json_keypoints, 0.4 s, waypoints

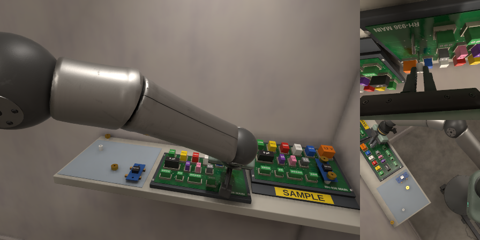R 787 -178 63, 61 48 -64, -61 79 0, 12. Base. Camera 323 -486 401, 61 70 -37, 77 -63 6
{"arm": {"points": [713.6, -235.1, 139.3, 796.5, -190.8, 62.9, 776.6, -165.3, 63.0]}, "base": [0.0, 0.0, 0.000]}

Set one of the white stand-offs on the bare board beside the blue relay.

{"arm": {"points": [714.2, -235.4, 132.9, 793.3, -186.3, 56.5, 781.0, -170.5, 56.6]}}
